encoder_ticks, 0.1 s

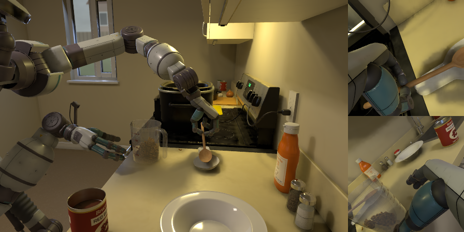R joints 24 7 -55 141 -60 -88 119, 498 46 64, 81 43 -39, 47 -88 0, 119, tips 21 -14 151, 30 129 154, 6 130 154. L joints 141 42 -131 98 77 -52 66, 809 236 56, -16 2 -99, -98 -9 15, 0, tips 26 -44 134, 27 -68 135, 9 -55 79. Torso joints 446. Camera 820 -718 393, -14 96 -26, 99 15 0
2323,2129,1417,3650,1368,1043,3397,119,21,-14,151,30,129,154,6,130,154,3657,2520,560,3161,2928,1458,2803,0,26,-44,134,27,-68,135,9,-55,79,446

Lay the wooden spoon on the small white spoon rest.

2322,2130,1417,3649,1368,1044,3399,119,22,-14,152,30,129,154,6,131,154,3614,2540,600,3161,2891,1447,2805,0,27,-60,127,31,-49,121,9,-55,79,447
